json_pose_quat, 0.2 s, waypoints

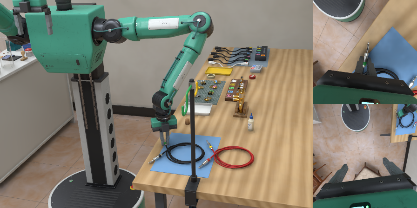R 491 99 581, 0 0 -100, 0 100 0, 110. L 262 510 13, -1 1 -100, -41 91 1, 12. Camera 1749 888 898, -88 -24 -41, -24 97 -6
{"right": {"position": [0.491, 0.099, 0.581], "rotation": [0.001, 0.000, -1.000, 0.001], "gripper": 0.110}, "left": {"position": [0.262, 0.510, 0.013], "rotation": [0.003, 0.210, -0.978, -0.003], "gripper": 0.012}}

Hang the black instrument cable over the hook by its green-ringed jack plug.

{"right": {"position": [0.492, 0.099, 0.581], "rotation": [0.000, 0.000, -1.000, 0.000]}, "left": {"position": [0.262, 0.509, 0.019], "rotation": [0.006, 0.208, -0.978, -0.001], "gripper": 0.000}}
